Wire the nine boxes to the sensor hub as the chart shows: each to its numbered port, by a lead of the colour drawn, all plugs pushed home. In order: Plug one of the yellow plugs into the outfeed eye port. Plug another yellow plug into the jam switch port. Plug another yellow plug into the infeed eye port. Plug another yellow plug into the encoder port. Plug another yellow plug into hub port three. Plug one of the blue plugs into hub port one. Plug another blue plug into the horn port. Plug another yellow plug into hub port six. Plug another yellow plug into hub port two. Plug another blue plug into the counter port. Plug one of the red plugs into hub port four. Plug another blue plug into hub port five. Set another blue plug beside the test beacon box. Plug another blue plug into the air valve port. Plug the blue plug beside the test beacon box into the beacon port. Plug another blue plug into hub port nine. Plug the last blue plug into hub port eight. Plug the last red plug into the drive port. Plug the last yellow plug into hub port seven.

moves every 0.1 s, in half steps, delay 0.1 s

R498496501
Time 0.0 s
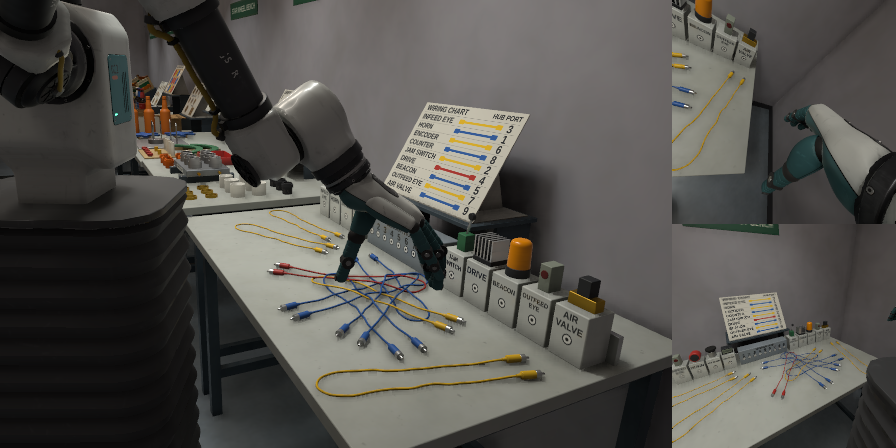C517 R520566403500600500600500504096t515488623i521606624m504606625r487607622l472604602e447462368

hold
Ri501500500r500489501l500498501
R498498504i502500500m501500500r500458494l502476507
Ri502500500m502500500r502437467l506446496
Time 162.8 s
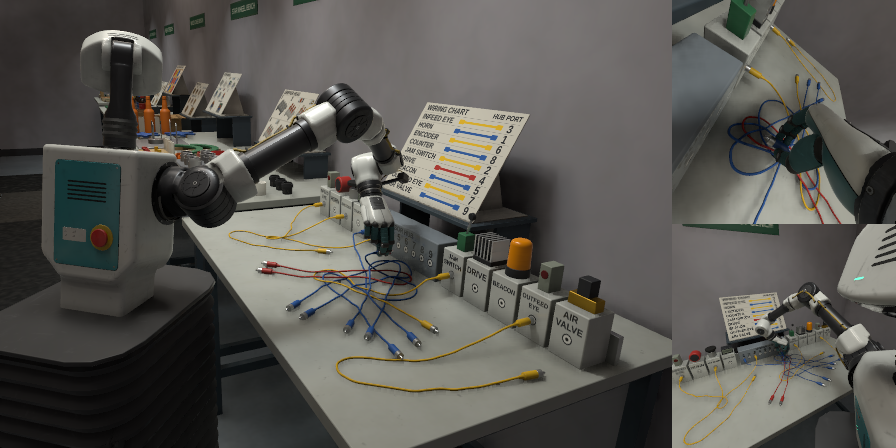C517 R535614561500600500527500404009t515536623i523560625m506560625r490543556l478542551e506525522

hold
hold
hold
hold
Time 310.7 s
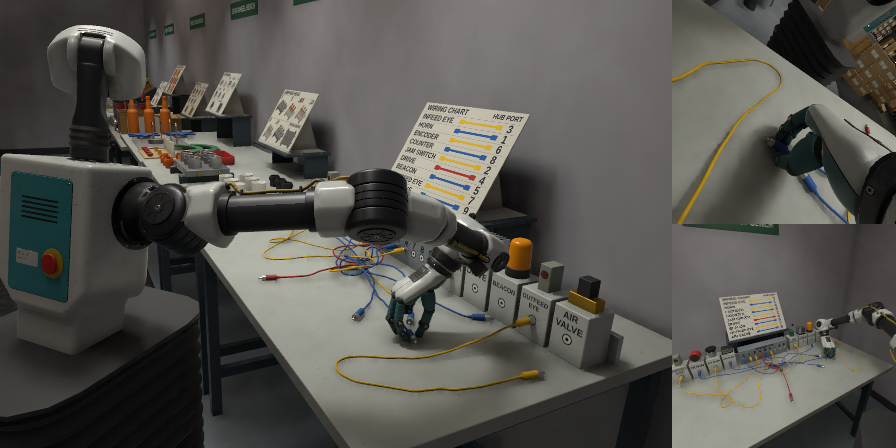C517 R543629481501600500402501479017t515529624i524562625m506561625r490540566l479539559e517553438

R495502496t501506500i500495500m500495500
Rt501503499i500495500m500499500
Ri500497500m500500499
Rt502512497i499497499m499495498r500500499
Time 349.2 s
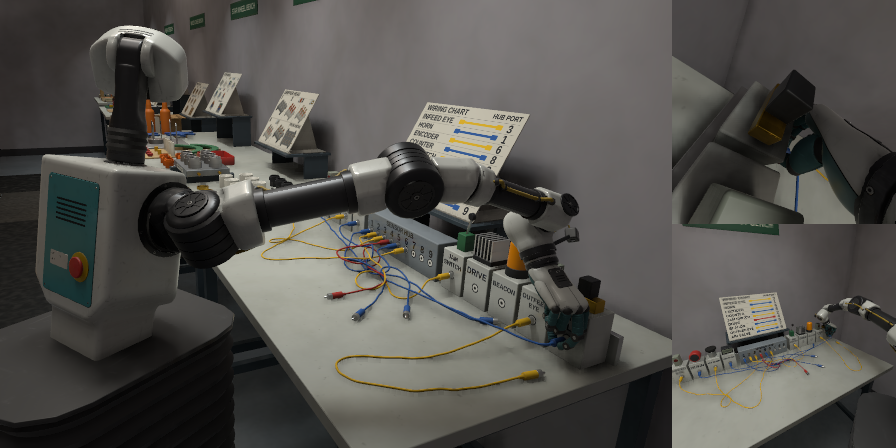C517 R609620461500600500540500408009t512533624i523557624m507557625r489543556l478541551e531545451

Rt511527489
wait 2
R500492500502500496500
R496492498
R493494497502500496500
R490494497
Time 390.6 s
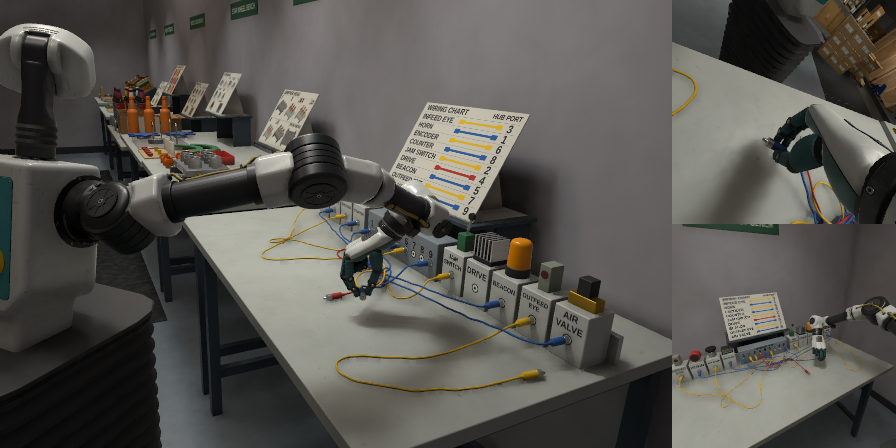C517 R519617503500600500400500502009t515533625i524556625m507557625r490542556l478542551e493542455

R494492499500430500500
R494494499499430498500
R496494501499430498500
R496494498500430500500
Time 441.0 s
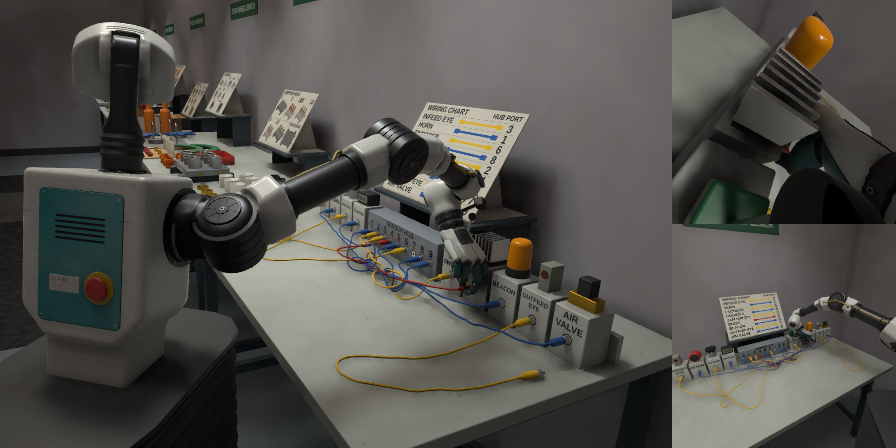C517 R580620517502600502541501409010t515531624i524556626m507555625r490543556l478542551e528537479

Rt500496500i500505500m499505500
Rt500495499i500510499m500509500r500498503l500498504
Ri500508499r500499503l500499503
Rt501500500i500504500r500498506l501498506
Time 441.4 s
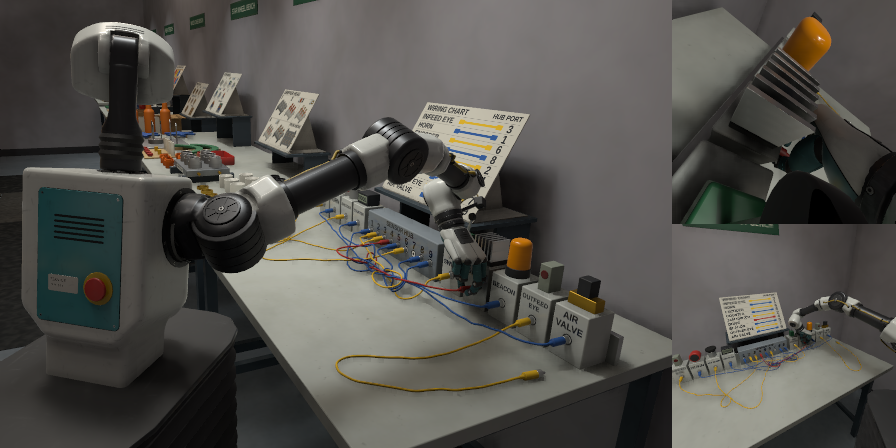C517 R580620517502600502541501409020t514526624i523562626m506561625r490543557l478541552e528537479

R497496500t500503500r500499503l501499504
Rl500500503
R497492500r500500502l500500502
R498478497
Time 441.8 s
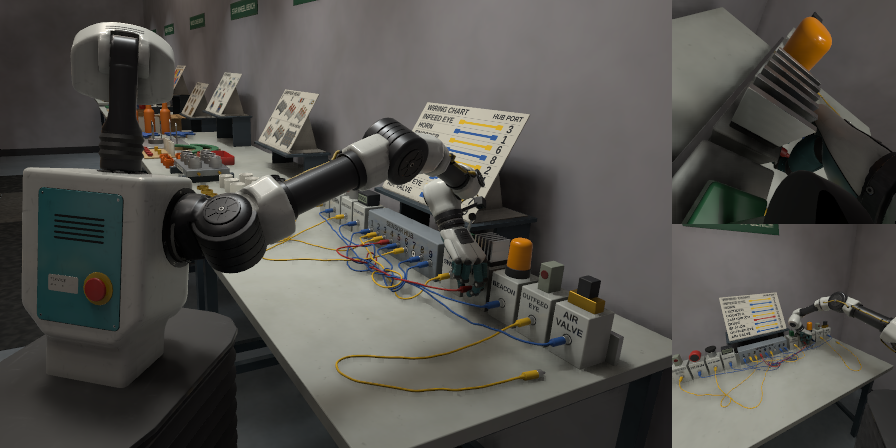C517 R580620517502600502541501409024t515527624i523566626m506566625r490541562l478539557e528537479

R491462494r500500502
R459454480498498501500r500500502l501500501
R422454465498496504500r500500502
R403468456498494504500
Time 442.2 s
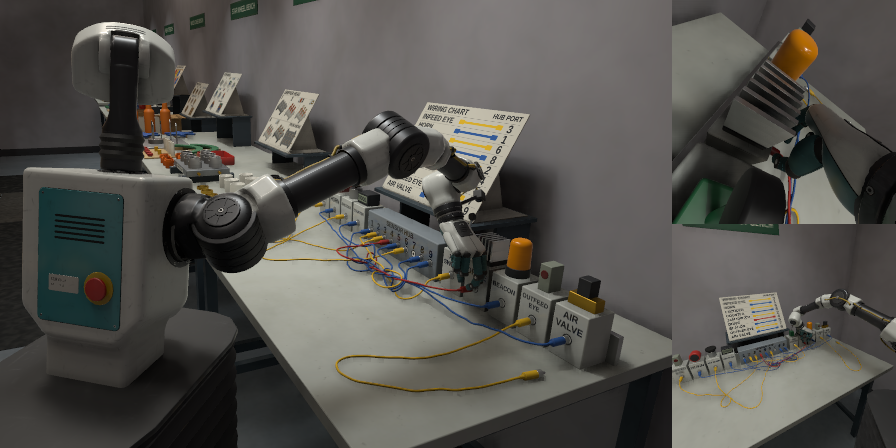C517 R578615516502600501541500409023t515527624i523566626m506566625r490541564l478539559e527533476

R406486456498494504500r500499501
R438496470
R475498488
hold
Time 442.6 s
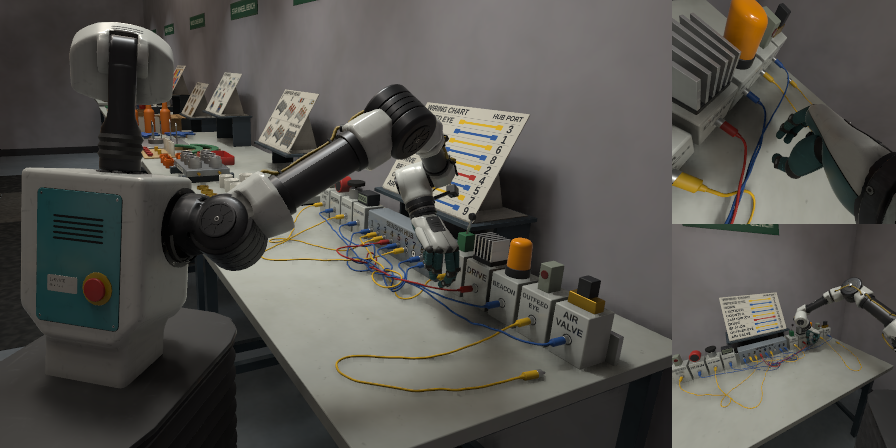C517 R561611508500600501545500411023t515527624i523566626m506566625r490540566l479539559e528523465

hold
hold
hold
R502496486
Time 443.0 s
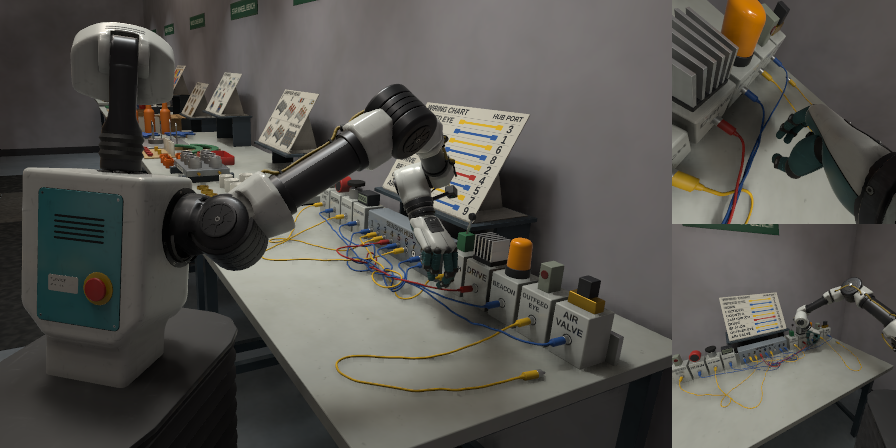C517 R561611508500600500544500410023t515527624i523566626m506566625r490540566l479539559e528523465

R511498470500504500500
R525500441500510500500
R538500418500514500500
R542500407502516499500
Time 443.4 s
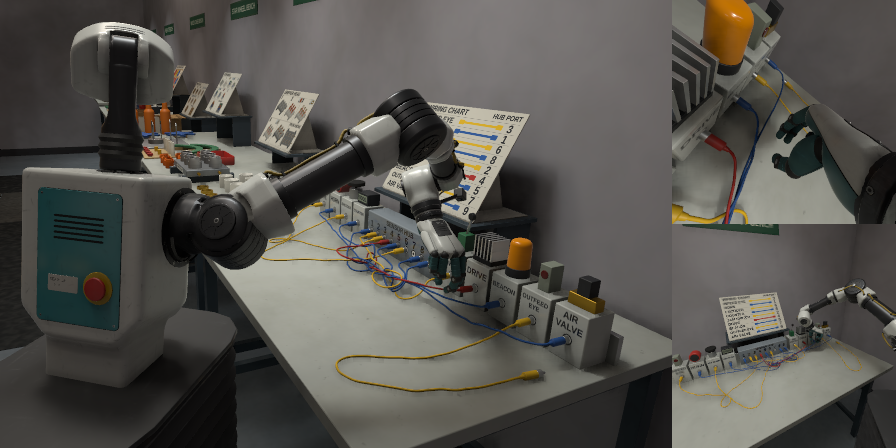C517 R564611500500600500541500409023t515527624i523566626m506566625r490540566l479539559e531525459

R541500408500516500500
R528500429499512498500
R517500454499508498500
R507498478
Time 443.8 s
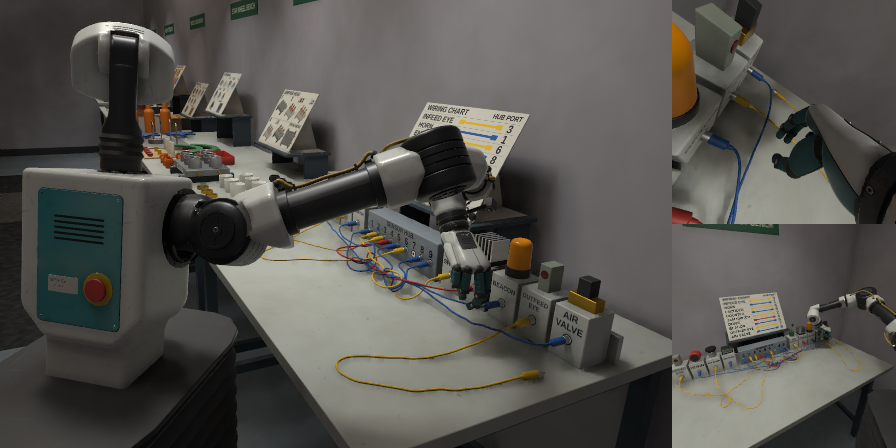C517 R572612484500600501532501405023t515527624i523566626m506566625r490540566l479539559e539536439

R501498492497502500500
hold
hold
hold
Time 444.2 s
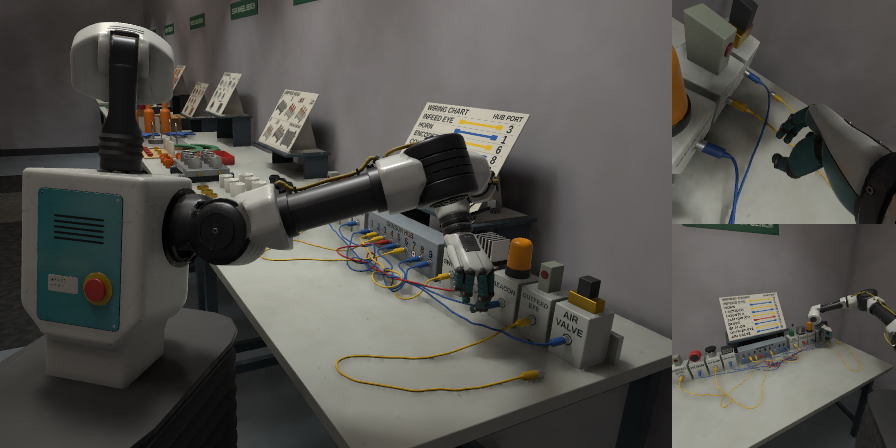C517 R573613482500600500530500405023t515527624i523566626m506566625r490540566l479539559e540538437

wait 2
B495497500
B487492501
B478486501
R499496491 B470482501
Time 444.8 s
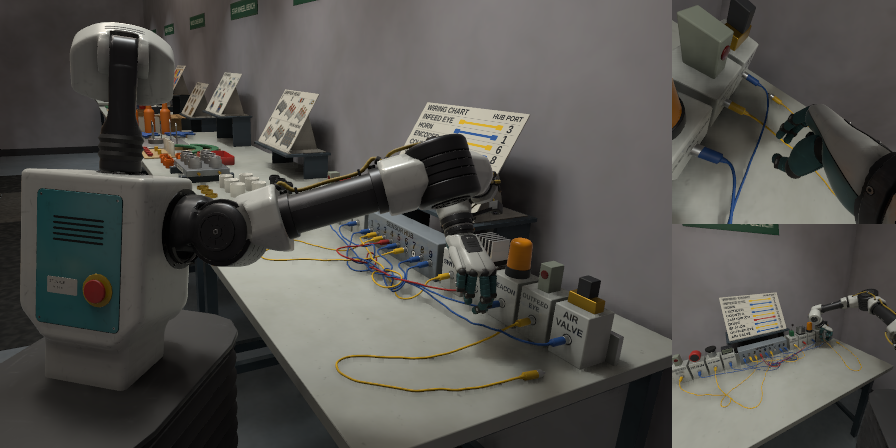C517 R574612480500600500531500405023t515527624i523566626m506566625r490540566l479539559e541538434

B464478501
B462476501
B462476501
B463478501
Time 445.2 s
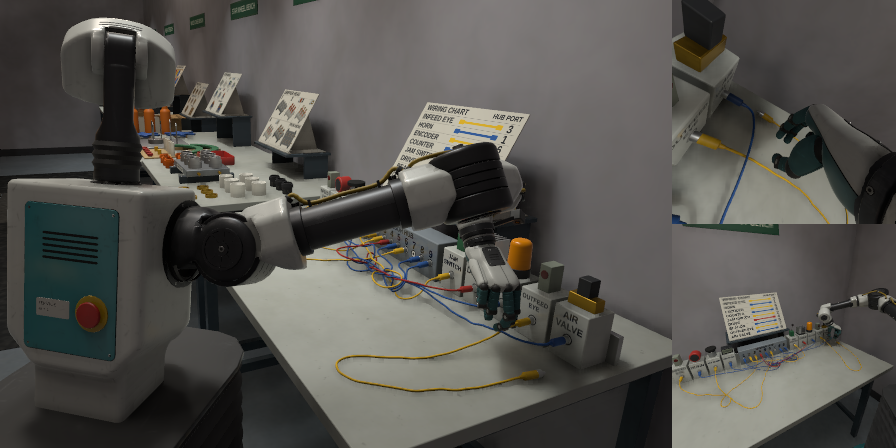C517 R580612462500600500531500405023t515527624i523566626m506566625r490540566l479539559e546539418

B467480501
B474484501
B483489501
B492495500
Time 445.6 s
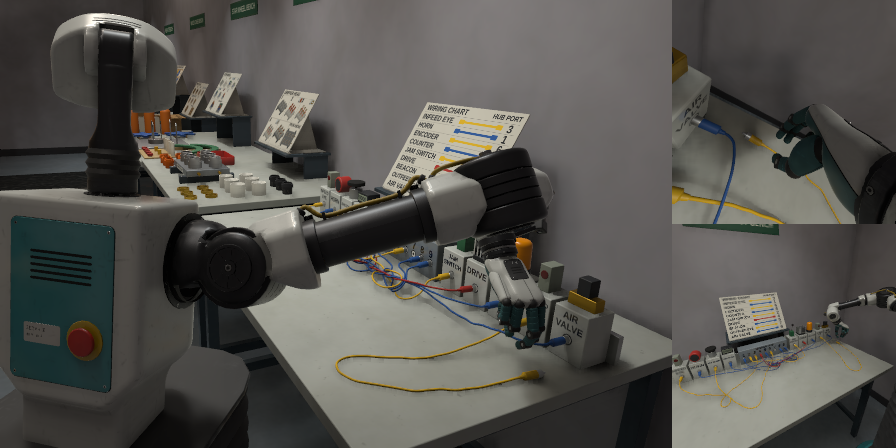C517 R585612447500600500531500405023t515527624i523566626m506566625r490540566l479539559e551538404

hold
hold
hold
hold
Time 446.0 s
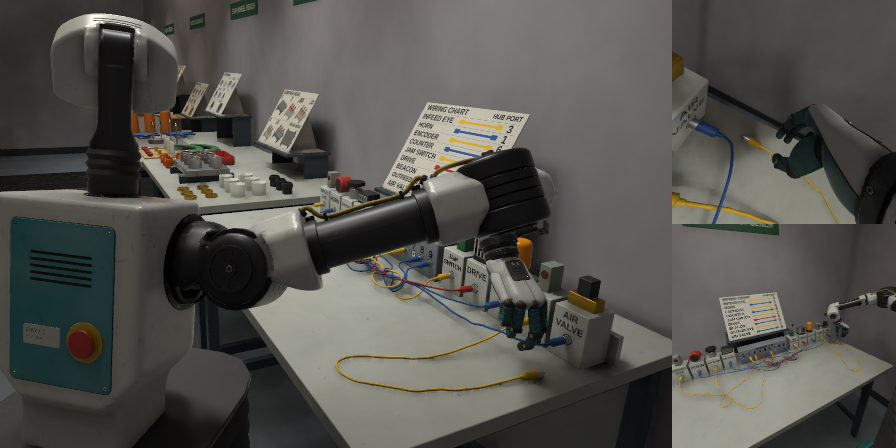C517 R585612447500600500531500405023t515527624i523566626m506566625r490540566l479539559e552538401

hold
hold
hold
R510520498
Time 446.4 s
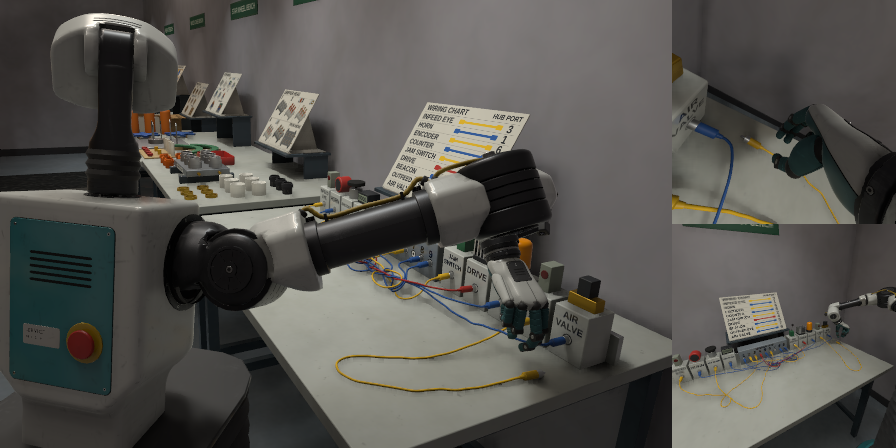C517 R585612447500600500531500405023t515527624i523566626m506566625r490540566l479539559e552538401

R524548496
R533570494
R531572495
R518554497502498499500
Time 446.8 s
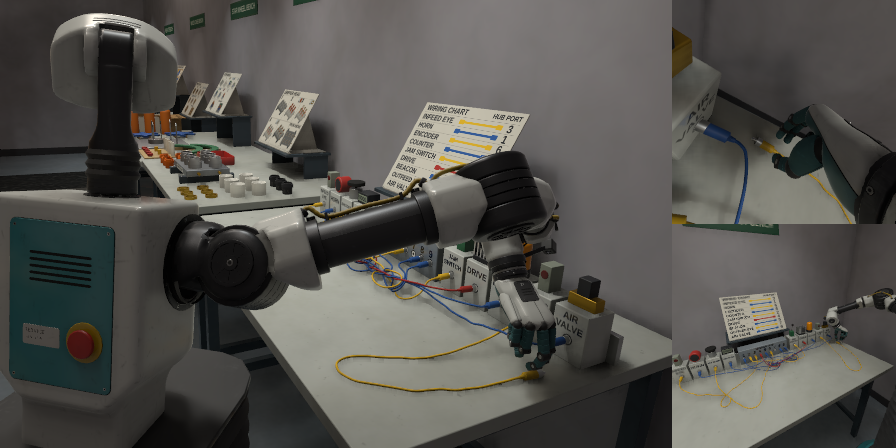C517 R590623447500600500531500405023t515527624i523566626m506566625r490540566l479539559e552540405

R505532497
R498510497
R496502498
hold
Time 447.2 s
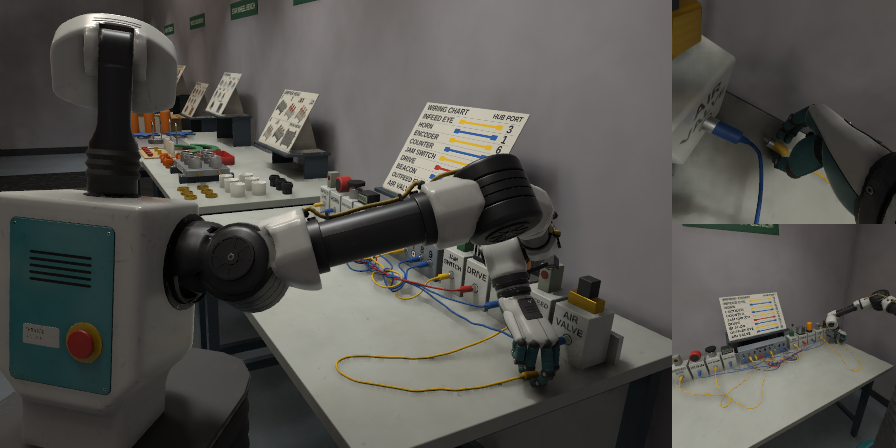C517 R592629446500600500532500405023t515527624i523565625m506566625r490540566l479539559e553542409

Ri500501500
hold
Rt500504500i500495500m500496500
Ri500496500
Ri500495500m500496500
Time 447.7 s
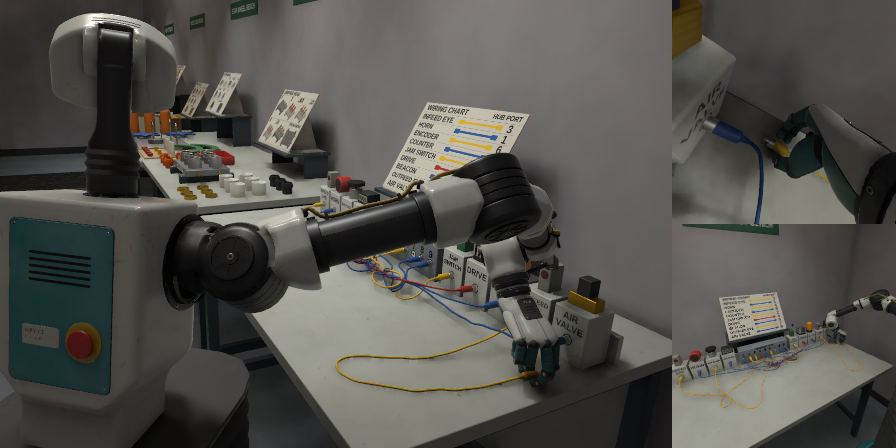C517 R592629446501600500532500405022t515528624i523565625m506565625r490540566l479539559e553542409

Rt500503501i500494500m500496501
Rt500503501i500494500m500496501
Rt500504500i500493499m500495500
Rt500500499i500492499m500499499
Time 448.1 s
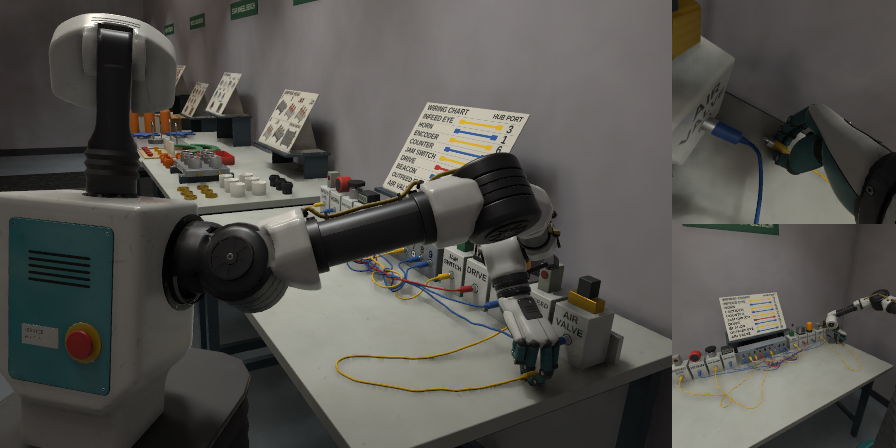C517 R592629446501600500532500405013t515532625i524561626m506560626r490540566l479539559e553542410

Rt501506499i499497499m500497499
Rt502515496i498494498m500494497r500501498l500500498
Rt503523492i498492496m499490495r500500497
R496500498t503524491i498490496m499489495r500500497l501500497
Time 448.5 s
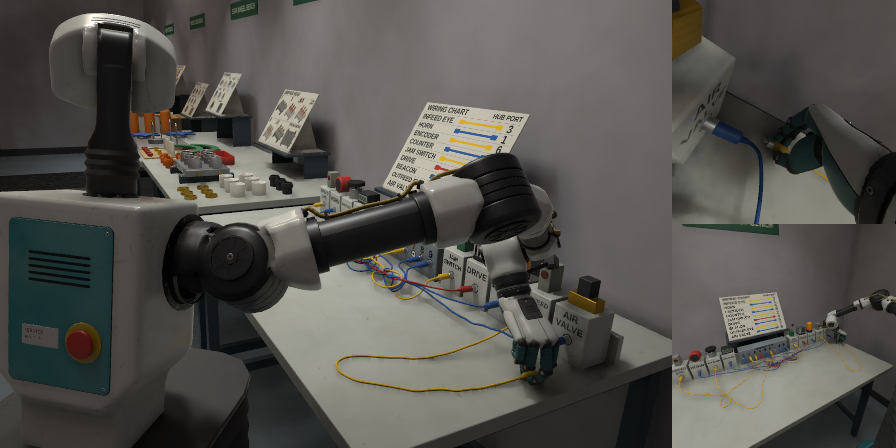C517 R592629447500600500532500405011t514532625i524558626m506559625r490540565l479539559e553542409

R496492498i498489496r500500497
R496480498r500500497l501501498
R496462498r500500497l500500498
R496450498
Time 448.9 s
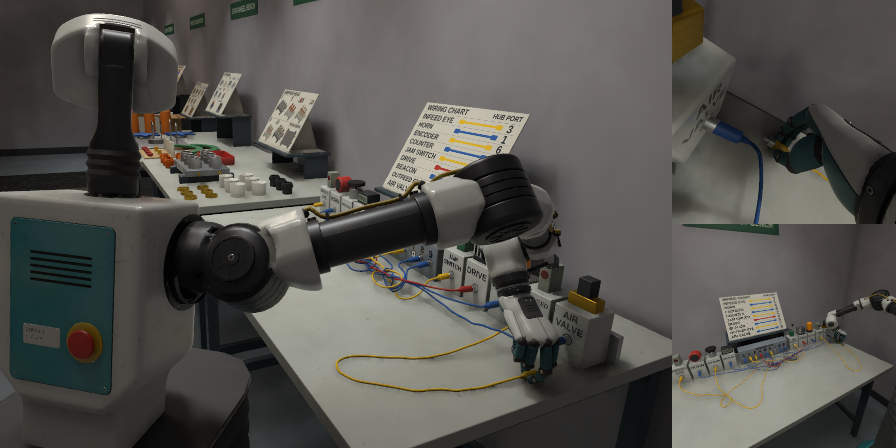C517 R592629447500600500532500405009t515534624i524558626m506558625r490540562l479539556e553541409

R496446498r500501497l500500498
R485452520500506500500
R466458563498518501500
R448468600497526500500t502522492r500501498l500501498
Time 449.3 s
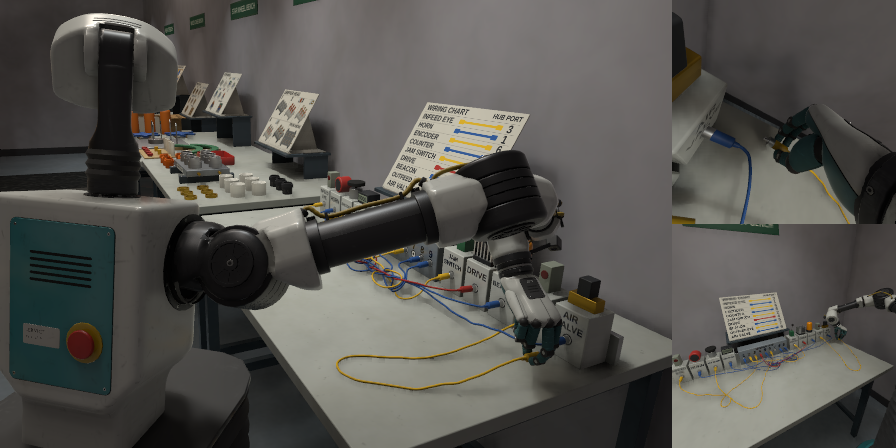C517 R591619448500600501531501405009t515534624i524558626m506558625r490541558l479540553e552538407

R441476617499530498500
R451486593502524499500
R474492547503512500500r499501499l500501499
R491496509
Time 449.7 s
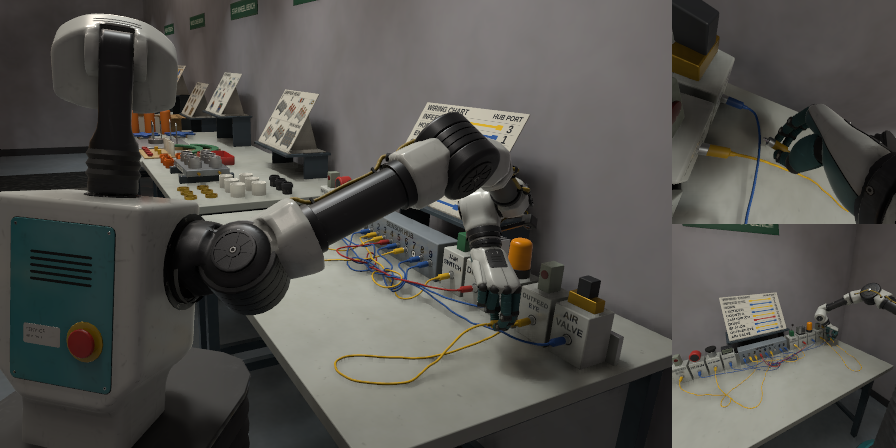C517 R581615468501600499513499401009t515534624i523558626m506558625r490542556l478541551e543531432

hold
hold
hold
hold
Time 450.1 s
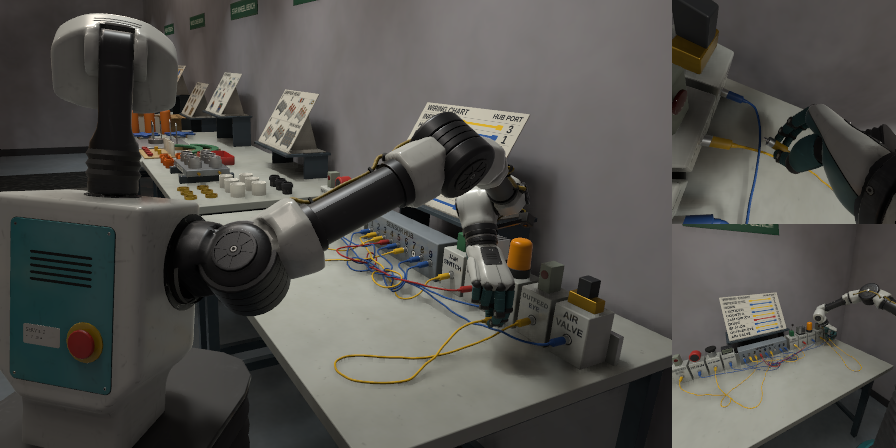C517 R580614470500600500512500401009t515534624i523558626m506558625r490542556l478542551e542531433

B505501505
B512503513
B521506521
B529508530
